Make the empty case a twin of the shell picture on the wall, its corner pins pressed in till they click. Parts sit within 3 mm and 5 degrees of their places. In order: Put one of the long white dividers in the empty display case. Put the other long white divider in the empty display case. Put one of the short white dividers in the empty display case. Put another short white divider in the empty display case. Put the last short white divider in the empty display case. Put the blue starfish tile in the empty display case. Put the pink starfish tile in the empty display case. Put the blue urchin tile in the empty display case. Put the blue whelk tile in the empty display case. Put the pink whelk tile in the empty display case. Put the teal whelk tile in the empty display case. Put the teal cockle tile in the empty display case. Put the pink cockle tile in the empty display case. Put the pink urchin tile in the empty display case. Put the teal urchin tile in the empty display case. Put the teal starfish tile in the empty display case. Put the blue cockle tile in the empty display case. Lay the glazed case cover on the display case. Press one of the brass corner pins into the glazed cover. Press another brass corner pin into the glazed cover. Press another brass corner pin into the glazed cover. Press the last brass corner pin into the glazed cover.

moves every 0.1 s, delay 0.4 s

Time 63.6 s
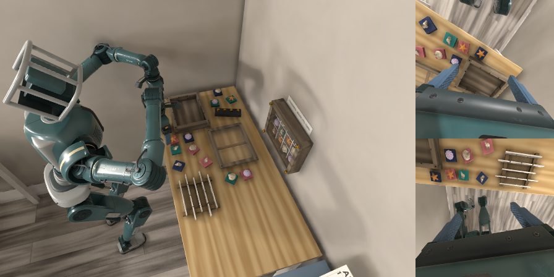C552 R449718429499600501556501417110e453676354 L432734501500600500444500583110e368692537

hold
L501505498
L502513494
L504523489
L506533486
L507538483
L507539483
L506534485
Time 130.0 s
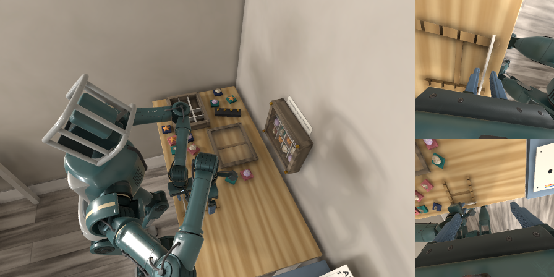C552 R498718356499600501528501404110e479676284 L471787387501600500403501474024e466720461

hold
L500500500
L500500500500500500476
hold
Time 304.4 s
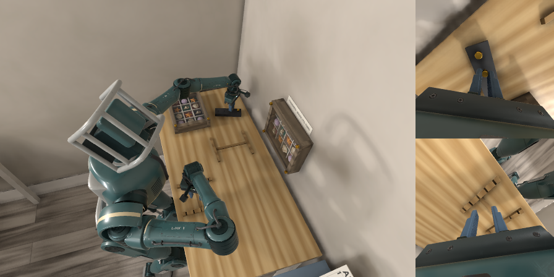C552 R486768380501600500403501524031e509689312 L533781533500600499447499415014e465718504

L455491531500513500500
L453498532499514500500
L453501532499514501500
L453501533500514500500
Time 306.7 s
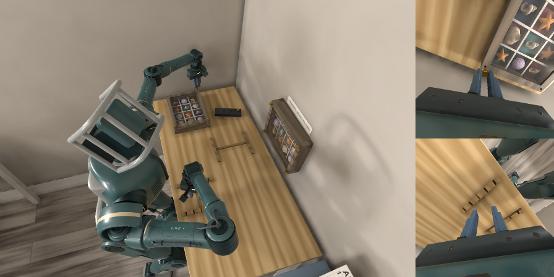C552 R486768380501600500403501524031e509689312 L481771568500600498411500455014e429710515

L500505500
L501505500
L500504500
L501504500
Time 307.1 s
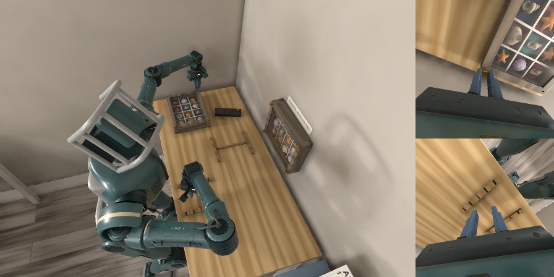C552 R486768380501600500403501524031e509689312 L481774568500600498411500455014e429711515

hold
L501503500500501500500
hold
hold
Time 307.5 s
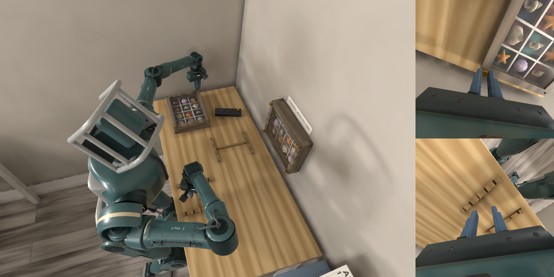C552 R486768380501600500403501524031e509689312 L481775568500600498411500455014e430711515

L500504500
L501507500
L501508500
L501508500
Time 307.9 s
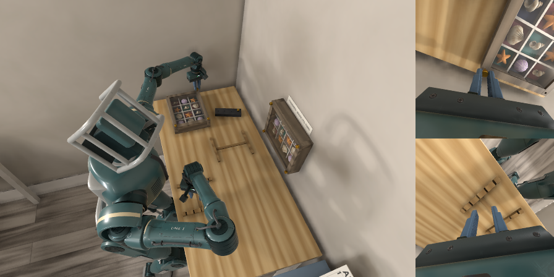C552 R486768380501600500403501524031e509689312 L481775568500600499410500456014e430711515

L501508500
L501510500
L501511500
L501512500
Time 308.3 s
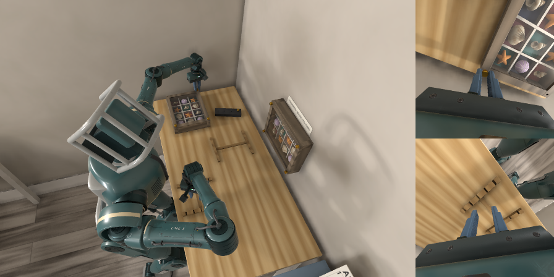C552 R486768380501600500403501524031e509689312 L481777568500600499410500456014e430711515

L501510500
L501509500
hold
hold
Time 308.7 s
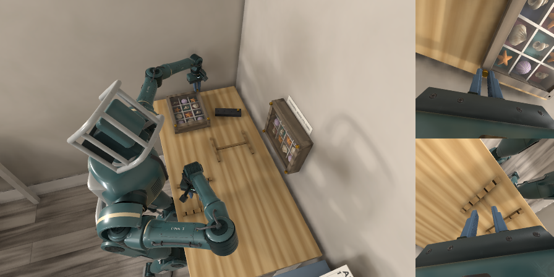C552 R486768380501600500403501524031e509689312 L481779568501600499410500455014e430712515

L501506500
L501503500
L501500500
L501498500
L501497500
hold
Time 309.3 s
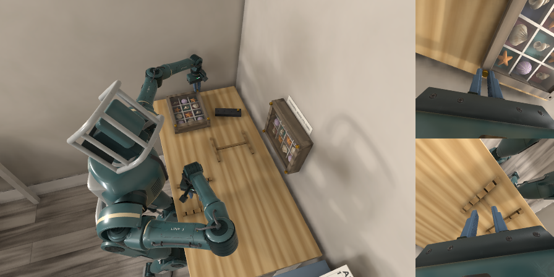C552 R486768380501600500403501524031e509689312 L481779568501600499410500455014e430712515

hold
L500498500500500499510
L499499500
hold
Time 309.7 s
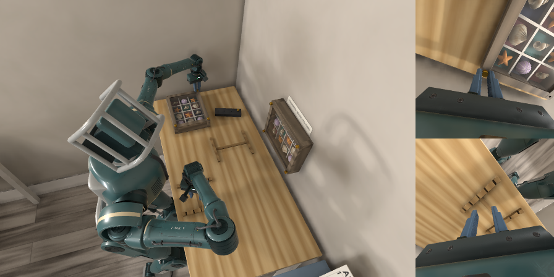C552 R486768380501600500403501524031e509689312 L481779568500600498410499456014e430712515

L500501500
hold
hold
hold
